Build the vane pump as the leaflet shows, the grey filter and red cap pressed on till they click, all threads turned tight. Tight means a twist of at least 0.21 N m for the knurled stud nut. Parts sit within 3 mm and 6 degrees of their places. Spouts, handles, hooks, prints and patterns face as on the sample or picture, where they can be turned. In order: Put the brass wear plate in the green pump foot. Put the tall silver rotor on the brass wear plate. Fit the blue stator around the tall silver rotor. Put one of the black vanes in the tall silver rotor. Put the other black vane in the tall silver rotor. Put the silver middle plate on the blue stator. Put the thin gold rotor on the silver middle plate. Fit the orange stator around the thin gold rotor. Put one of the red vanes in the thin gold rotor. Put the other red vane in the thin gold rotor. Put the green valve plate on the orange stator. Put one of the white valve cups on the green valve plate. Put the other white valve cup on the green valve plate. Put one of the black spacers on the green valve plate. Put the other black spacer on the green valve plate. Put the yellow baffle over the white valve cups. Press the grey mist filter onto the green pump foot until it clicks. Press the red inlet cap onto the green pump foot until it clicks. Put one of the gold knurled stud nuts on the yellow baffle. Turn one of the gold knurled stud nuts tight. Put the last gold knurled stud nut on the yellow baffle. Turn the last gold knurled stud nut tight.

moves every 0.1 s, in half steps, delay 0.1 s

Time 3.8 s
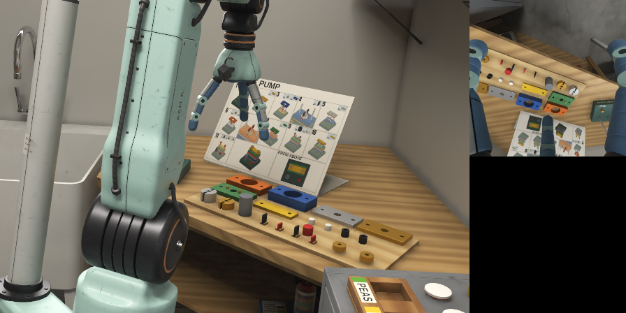C517 R503564516500600499430500571142t500418647i571541647m429541647e481490433

hold
R500494500
R500480500e500482500
R500464500e500464500
R501452502e498456501
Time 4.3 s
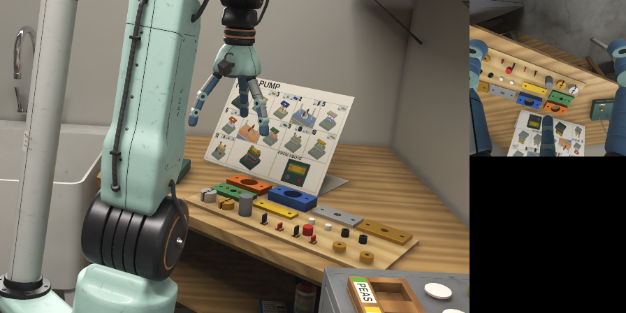C517 R503559515500600499430500571142t500418647i571541647m429541647e481486432

R501448502500500500500e500456500
R500454500e498456501
R500464500e498454501
R500480500e499458503
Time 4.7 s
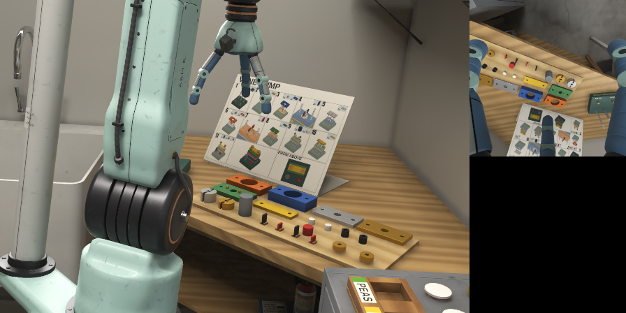C517 R503550516500600500430500571142t500418647i571541647m429541647e481479432

R500496500
hold
hold
hold
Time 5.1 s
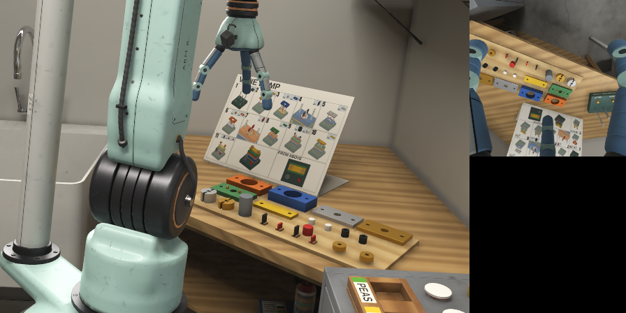C517 R503549516500600499430500571142t500418647i571541647m429541647e481474433

hold
B500501500
B502504501
B503509503
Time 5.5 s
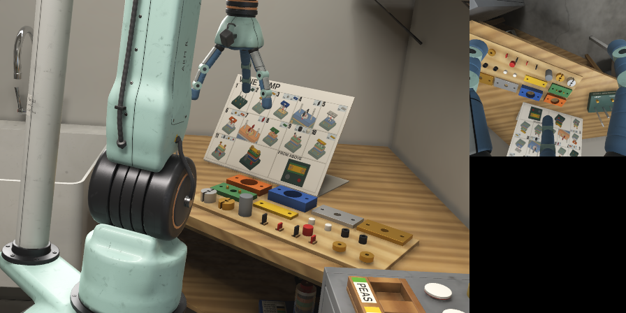C517 R503549516500600500430500571142t500418647i571541647m429541647e481474433

B505513504
B507518505
B508523507
B509526508
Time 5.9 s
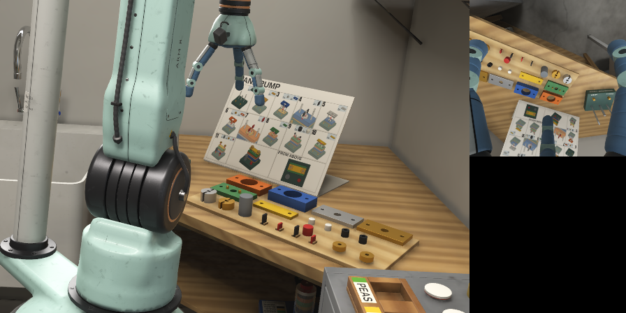C517 R499549522500600500429500570142t500418647i571541647m429541647e479474438

B511529508
B512532509
B513535510
B513536511
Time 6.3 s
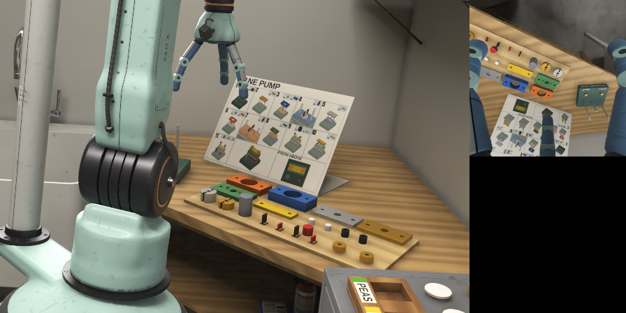C517 R491549536500600500427500568142t500418647i571541647m429541647e473474450

B513536511
B513537511
B513536511
B513536511
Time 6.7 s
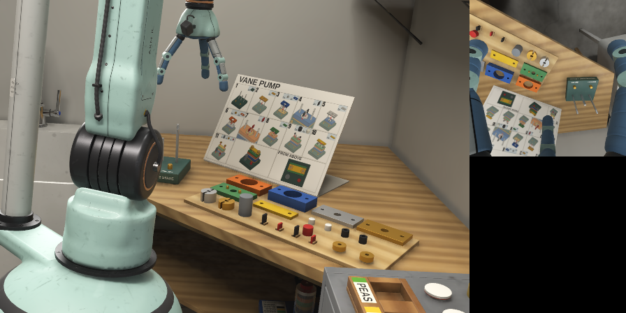C517 R480549552500600499425500566142t500418647i571541647m429541647e465474466

B512534510
B512533509
B511529508
B509526508
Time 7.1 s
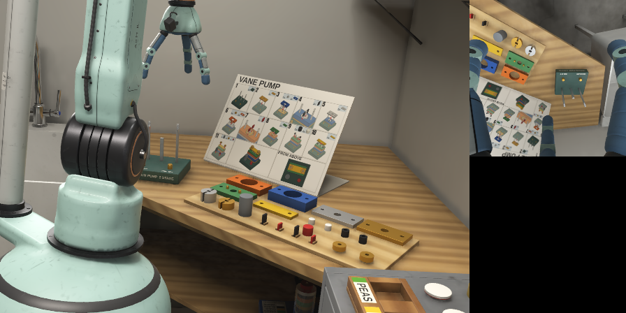C517 R470549566500600499423500564142t500418647i571541647m429541647e457474480

B508521507
B507518505
B505513504
B503508503
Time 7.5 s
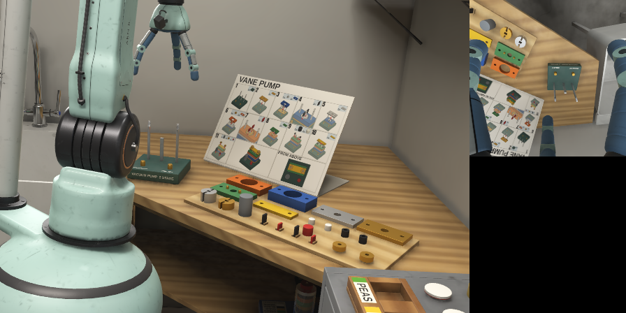C517 R464549575500600499422500562142t500418647i571541647m429541647e452474489

B501504501
hold
hold
hold
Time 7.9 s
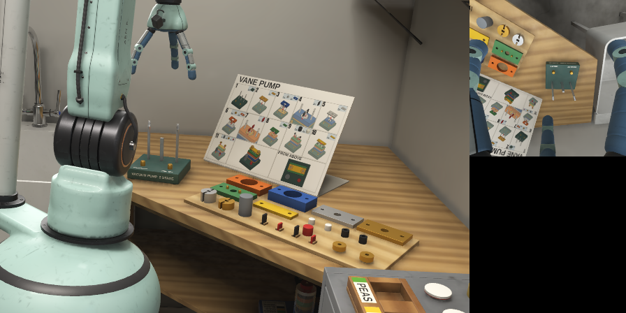C517 R462549576500600499421500562142t500418647i571541647m429541647e451474491

hold
Rt500508500i495497500m505497500
Ri482490504m518490504
Rt500509500i471483506m529483506
Ri471483504m529483504
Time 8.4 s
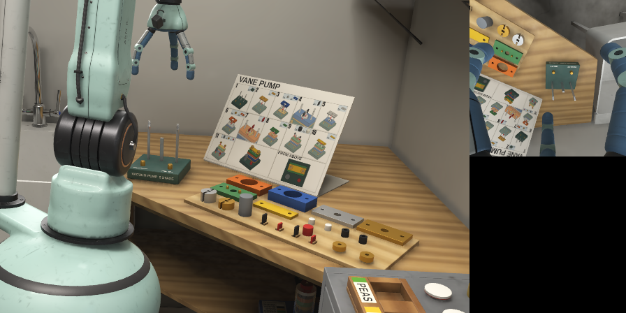C517 R462549576500600499421500562126t500426647i560535649m440535649e451474491

Ri473485501m527485501
Ri475486498m525486498
Ri477487497m523487497
Ri479488496m521488496
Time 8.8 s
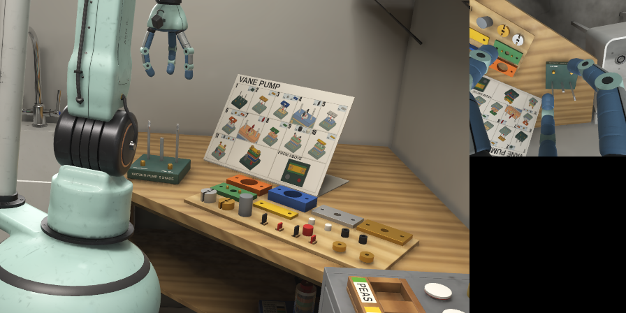C517 R462549576500600499421500562073t500429647i527516651m473516651e451474491

Ri483490496m517490496
hold
hold
hold
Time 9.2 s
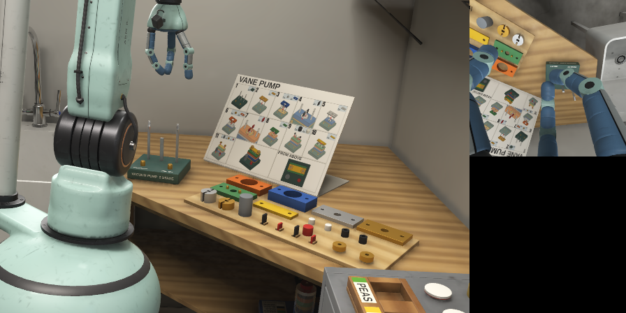C517 R462549576500600499421500562043t500429647i508505647m492505647e451474491

R504480499
R512464497500504500500
R540470492500514500500
R573488487500524500500
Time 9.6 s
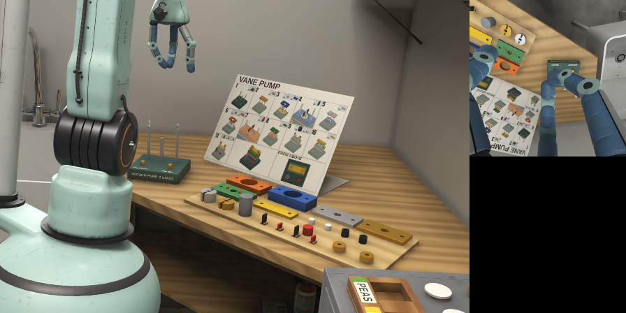C517 R465544576500600500423500564043t500429647i507504647m493504647e451474491

R603506481500532500500
R618518478499538498500
R625526478499540498500
R625532478499540498500
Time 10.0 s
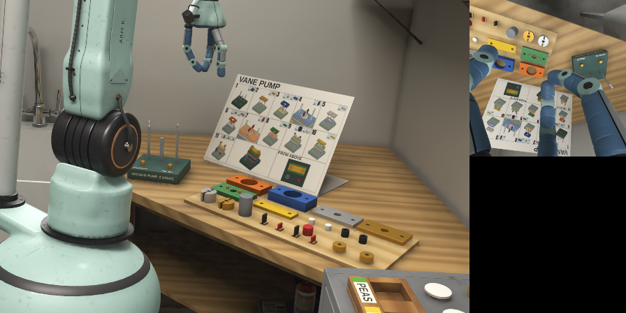C517 R487546572499600499441500581042t500429647i507504647m493504647e450474493

R624538476501540497500
R624542476501540497500
R621544476499540498500
R621546479499540498500
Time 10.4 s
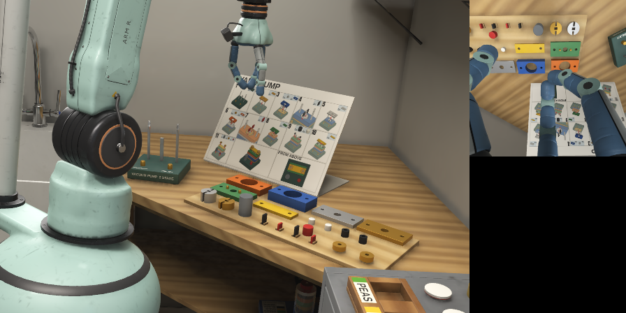C517 R517555567498600500471500596042t500429647i507504647m492504647e459476505

R622550477501540497500
R621552479499538496500
R616554479498538497500
R616558479499538498500
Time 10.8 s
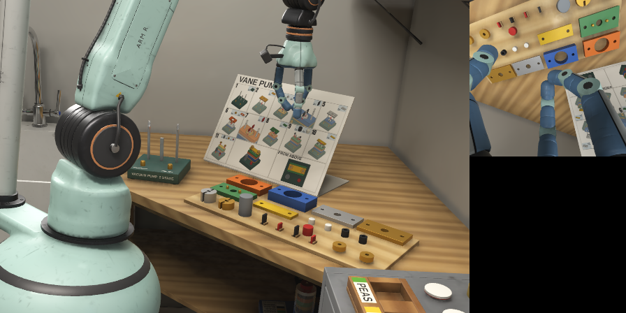C517 R540564563499600500496500600042t500429647i507504647m493504647e471481511

R616562479501538497500
R615566477501536497500
R612570480501536497500
R610572481501536497500
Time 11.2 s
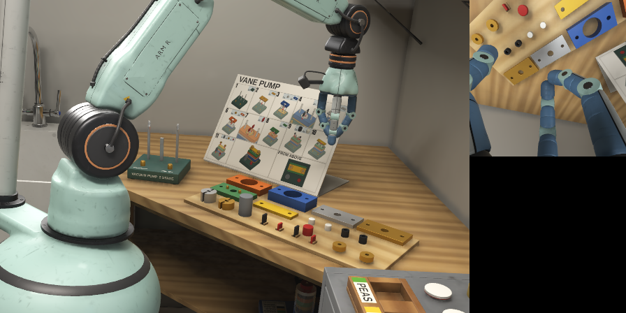C517 R568580558499600500527501596042t500429647i507504647m493504647e494495519

R606576481501534497500
R600582483501532497500
R595592484501530497500
R586598485502528499500
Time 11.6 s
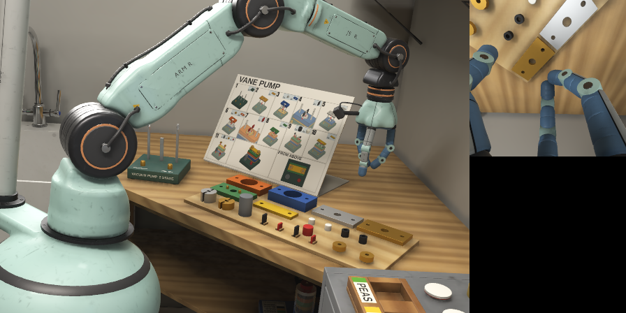C517 R588594555499600500547501588042t500429647i507504647m493504647e509509520

R571604488502524499500
R555604492501518497500
R532586498501510497500
R513560501499504498500
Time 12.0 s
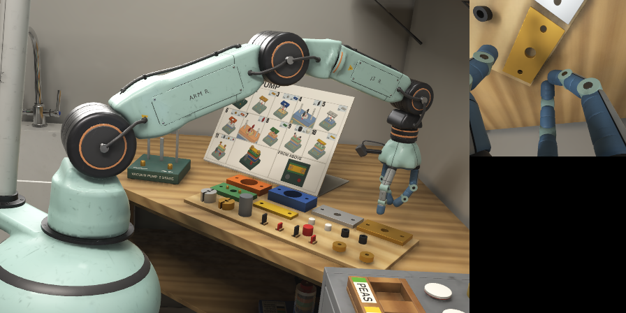C517 R602616552499600500561500579042t500429647i507504647m493504647e523530521

R504532502
R501512502
hold
hold
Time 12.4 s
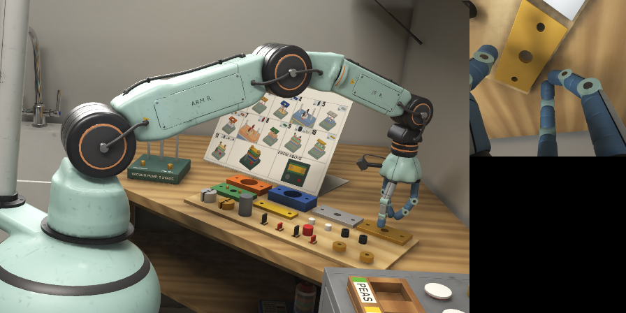C517 R603622553500600500562501579042t500429647i507504647m493504647e525536522

R497512499
R496524498502500499500
R497528499
R499526498
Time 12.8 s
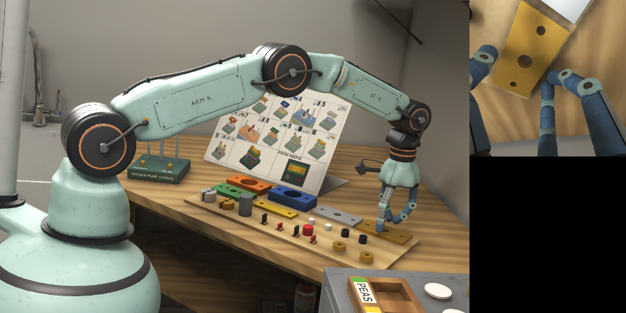C517 R602625552500600500562500579042t500429647i507504647m493504647e525536522

R497526499
R500522500
R500512500
hold
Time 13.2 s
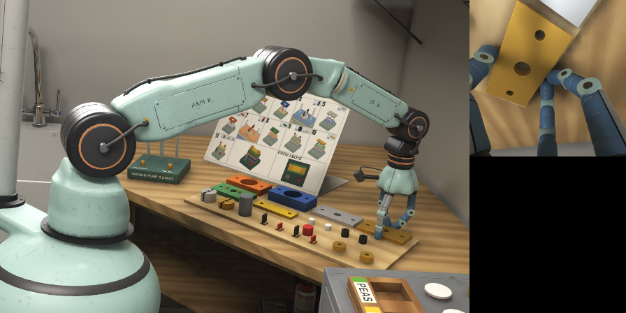C517 R602629552500600500562499579042t500429647i507503646m493503647e525538522

Ri499502500m501502500
Rm502502500
Rt500510500i496499500m504499500
Rt500514500i496498500
Rt500509500i499500500m501500500
Rt500518500i486492490m514492490
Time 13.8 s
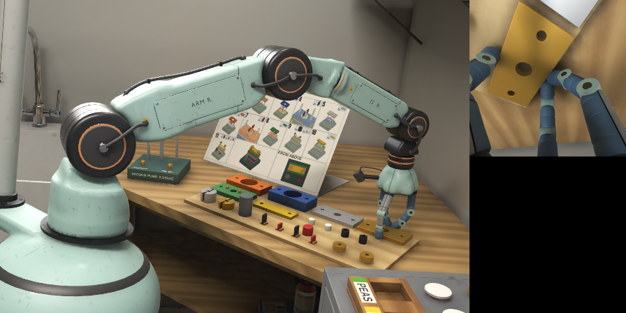C517 R602629552501600501562499579038t500434646i507504647m493504647e525537522

Rt500531498i474485477m526485477
Rt500540495i467480467m533480467
R501504502i468481469
R499484503t500539495i469481470m531481470
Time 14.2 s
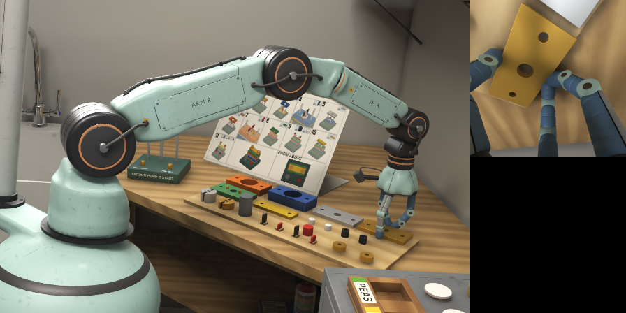C517 R602630552500600500562500579034t500437646i505504645m495504646e525538522

R493462507
R470440523500498500500m531480469
R442430539500494500500
R420436557498492501500
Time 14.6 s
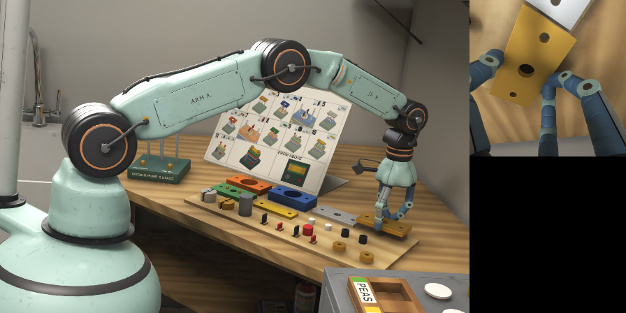C517 R599623554500600501561499579035t500437646i505505646m495505646e523532523

R407444566498490501500
R400454570498490501500
R400458570499490503500
R400462570499490503500
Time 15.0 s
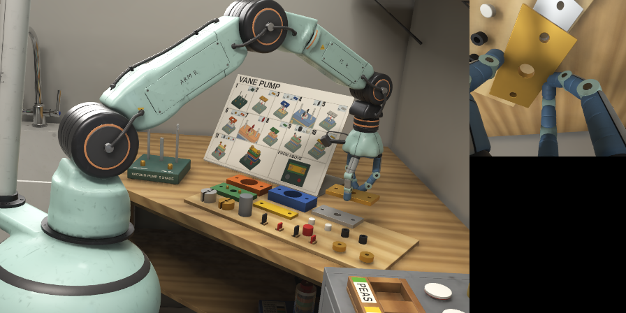C517 R580611568501600500556499583035t500437646i505505646m495505646e509514528

R398464574498490501500
R397468572498490501500
R395470573501490502500
R398472571501490502500
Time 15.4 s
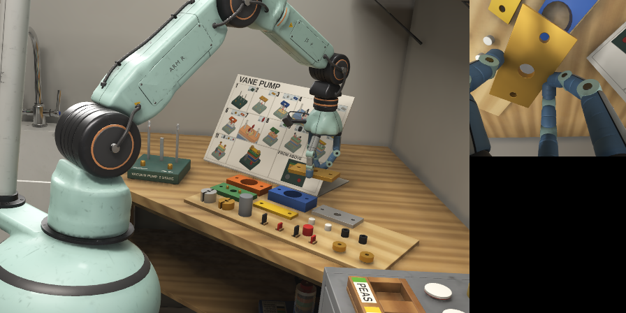C517 R557604583501600500549500587035t500438646i505505646m495505646e496504532

R398472574499490503500
R396472575499490503500
R397476572499490503500
R395476573499488503500
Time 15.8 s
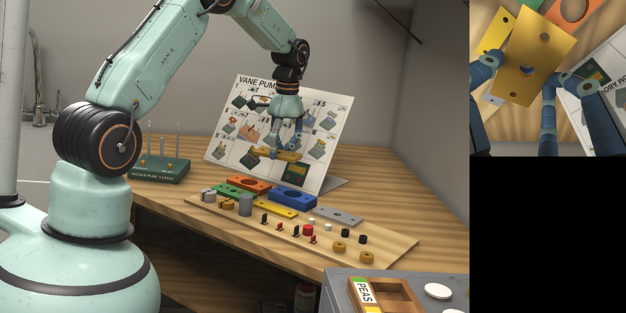C517 R532598600501600500542499591035t500437646i505505646m495505646e482499538

R395478573498488501500
R398478574500490500500
R400480573501490502500
R397480572499490503500
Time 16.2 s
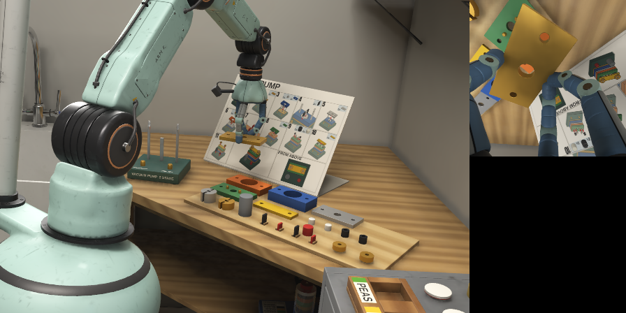C517 R512594614501600500535500594035t500438646i505505646m495505646e475498542

R397482572499490503500
R395484573501490502500
R398484574500490500500
R398486574500490500500
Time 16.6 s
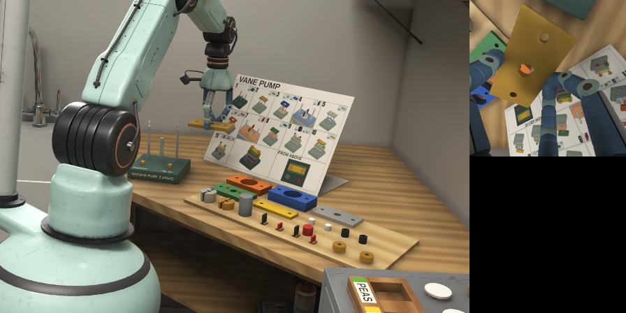C517 R488591630500600500528500596035t500437646i505505646m495505646e466502550

R395490573501490502500
R398492571501490502500
R407496566498490501500
R430504550498492501500
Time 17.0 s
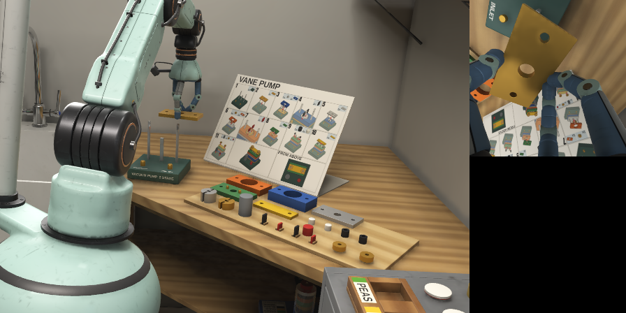C517 R466589646501600500521500598035t500438646i505505646m495505646e457510560

R454510531501496502500
R480506513501498502500
hold
hold
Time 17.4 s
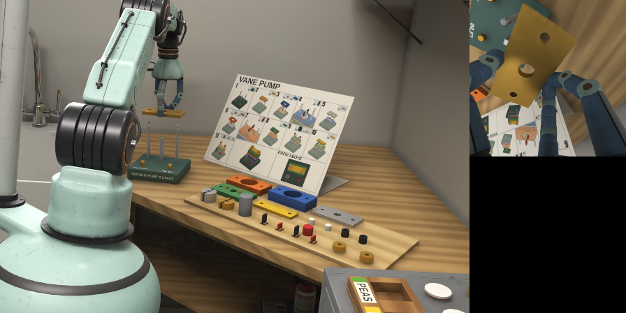C517 R455591653500600500517500599035t500438646i505505646m495505646e452519567

hold
hold
R499496498
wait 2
R501496497
hold
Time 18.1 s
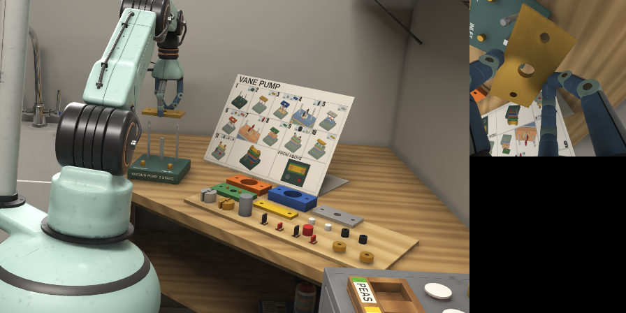C517 R455591653500600500517500599035t500438646i505505646m495505646e452519566

hold
hold
R500498483
R503498464
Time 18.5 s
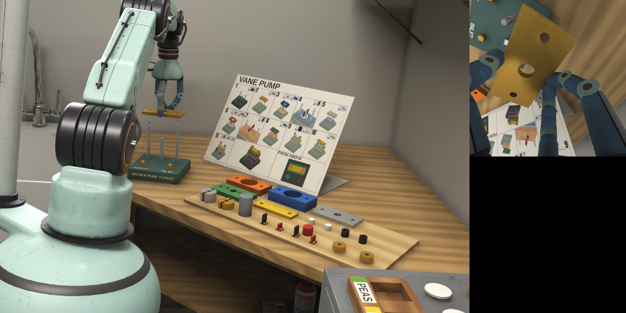C517 R455591653500600500517500599035t500438646i505505646m495505646e452518566

R505496453
R505498451500498500500
R504504466
R502510482
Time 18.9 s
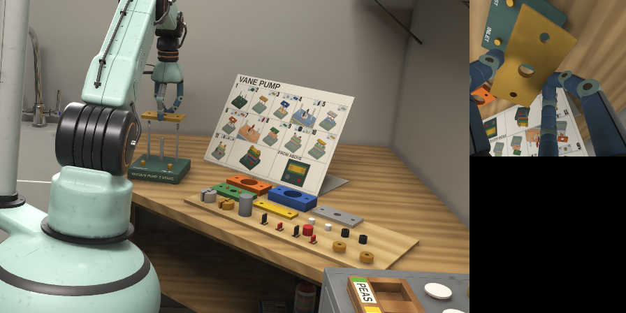C517 R456591643500600501516499599035t500438646i505505646m495505646e453508559

R501514494
R502510499
R500504500
R499500498
